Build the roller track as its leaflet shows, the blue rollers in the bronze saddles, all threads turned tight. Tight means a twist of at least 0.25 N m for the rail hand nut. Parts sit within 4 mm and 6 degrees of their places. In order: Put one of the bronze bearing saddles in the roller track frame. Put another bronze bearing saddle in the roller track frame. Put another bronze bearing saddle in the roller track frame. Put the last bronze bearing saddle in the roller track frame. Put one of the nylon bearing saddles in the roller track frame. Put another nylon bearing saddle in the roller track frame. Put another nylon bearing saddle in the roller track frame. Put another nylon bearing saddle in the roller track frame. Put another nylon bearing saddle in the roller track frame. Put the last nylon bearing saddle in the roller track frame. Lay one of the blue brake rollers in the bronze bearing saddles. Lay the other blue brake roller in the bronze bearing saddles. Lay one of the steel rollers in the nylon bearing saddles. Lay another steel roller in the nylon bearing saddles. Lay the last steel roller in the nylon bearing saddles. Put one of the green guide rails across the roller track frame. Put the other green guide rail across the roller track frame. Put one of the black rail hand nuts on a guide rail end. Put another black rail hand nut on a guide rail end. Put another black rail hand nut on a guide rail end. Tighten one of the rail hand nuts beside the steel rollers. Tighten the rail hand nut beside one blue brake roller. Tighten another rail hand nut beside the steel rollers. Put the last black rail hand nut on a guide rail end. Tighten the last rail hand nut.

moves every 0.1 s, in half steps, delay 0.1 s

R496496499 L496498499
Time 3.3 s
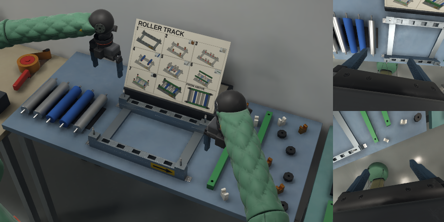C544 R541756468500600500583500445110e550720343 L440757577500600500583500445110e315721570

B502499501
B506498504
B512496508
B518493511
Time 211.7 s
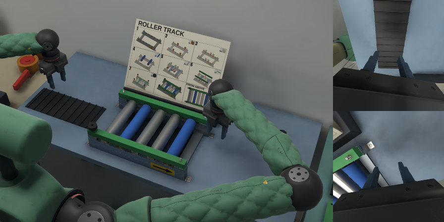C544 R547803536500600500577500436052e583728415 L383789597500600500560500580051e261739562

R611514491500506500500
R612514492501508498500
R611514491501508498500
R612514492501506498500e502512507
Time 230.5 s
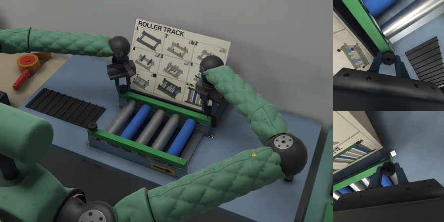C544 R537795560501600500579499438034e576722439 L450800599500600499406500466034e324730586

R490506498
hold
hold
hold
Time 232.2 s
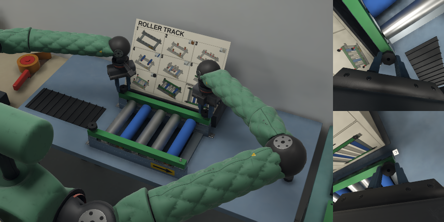C544 R535799559500600500579500438034e577724441 L450800599500600499406500466034e324730586

R496500499
hold
R496496499
hold
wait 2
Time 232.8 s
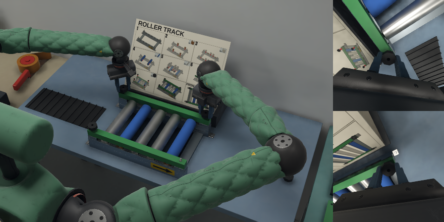C544 R535800559500600500579500438034e576723441 L450800599500600499406500466034e324730586

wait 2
R496496499500544500500 L498498499500544500500
R496496499500590500500e493496519 L498498499501588498500
R496496499500612500500 L498498499501608498500
R496496499500612500500e491490518 L498498499501608498500e509518505
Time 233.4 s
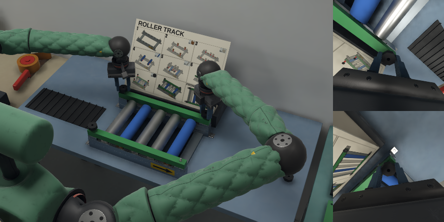C544 R535800559500600500548500412034e576723441 L450800599500600500400500506034e324731587

R496496499500612500500 L498498499501608498500
R496496499501612498500e491488518 L498498499501608498500
R496496499501612498500 L498498499501608498500
R496496499500612500500e490488520 L498498499501610498500
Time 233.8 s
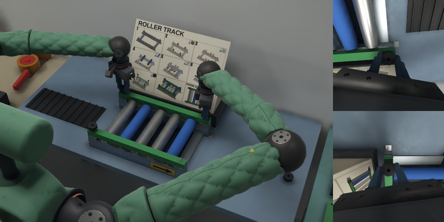C544 R535800559500600500469500405034e575720441 L450800599500600500434500575034e324734587

R496496499500612500500 L498498499499610497500
R496496499501610498500 L499498497499608497500e507514503
R498496499500614500500 L499498497499610497500
R498496499500612500500e488484521 L499498497499608497500
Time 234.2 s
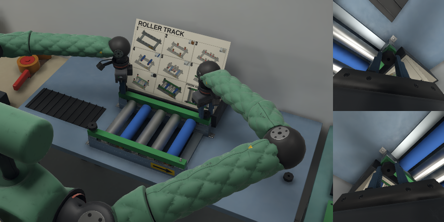C544 R535800559500600500409500458034e574716441 L450800599500600500508500600034e324736587

R498496499501612498500 L499498497499608497500
R497498501501610498500 L499498497498606499500
R497496501500612500500e487486523 L499498497498610499500e509516504
R498498499500612500500 L499498497498610499500
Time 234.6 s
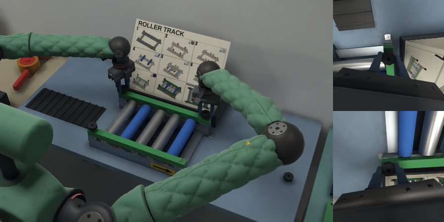C544 R535800559500600500407500537034e573712442 L450800599500600500576500565034e324738588

R498498499501612498500 L499498497498608499500
R498498499501612498500e487482523 L497498497498608499500e508516501
R498498499500612500500 L497498497498608499500
R498498499500612500500e484480524 L497498497498608499500
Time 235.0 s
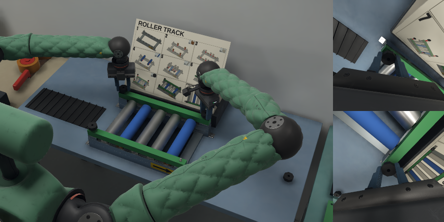C544 R535800559500600500464500593034e571708443 L450800599500600500600500491034e324740588

R498498499501610498500 L497498497498608499500
R498498499501612498500 L497498497498608499500
R498498499500612500500e482478525 L497498497498608499500e513512501
R498498499500602500510 L497498497500600500510
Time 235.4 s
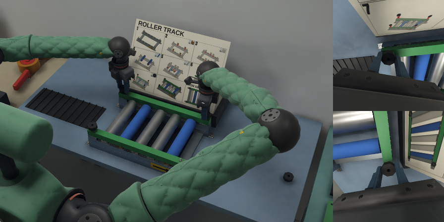C544 R535800559500600500543500590034e569702444 L450800599500600500564500423034e324742588

R498498499501566498500 L497498497500566500500
R499496497500526500500
hold
R499494497500492500500 L498496499500492500500
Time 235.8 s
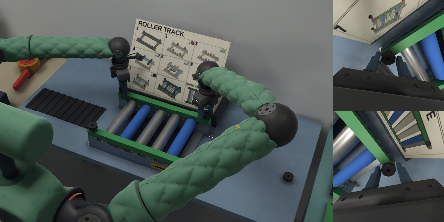C544 R535800559500600500575500566044e566698445 L450800599500600500530500405044e324743588

R496496499500454500500e517550511 L498496499500456500500
R498498499500416500500 L498498499498416499500
R501500498500396500500 L498498499498394499500e508500501
R498496499500392500500 L498498499500392500500
